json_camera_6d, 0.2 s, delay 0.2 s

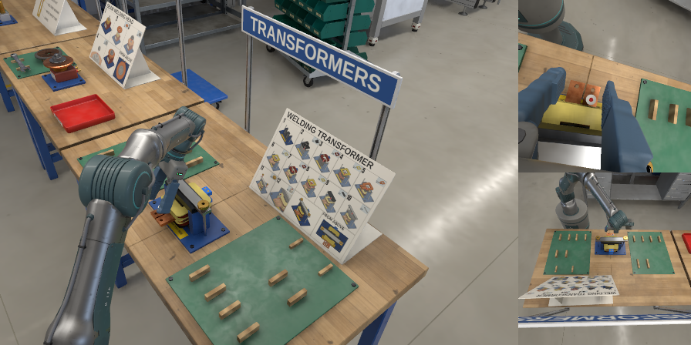R -311 71 1184, -48 81 33, -59 -58 56, 60. Base. Camera 929, 4 -77 -63
{"arm": {"position": [-0.311, 0.071, 1.184], "rotation": [-0.647, -0.076, -0.758, -0.590, -0.579, 0.562], "gripper": 0.060}, "base": [0.000, 0.000, 0.000]}

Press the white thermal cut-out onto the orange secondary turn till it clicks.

{"arm": {"position": [-0.323, 0.045, 1.149], "rotation": [-0.739, 0.130, -0.661, -0.602, -0.566, 0.563], "gripper": 0.060}, "base": [0.000, 0.000, 0.000]}
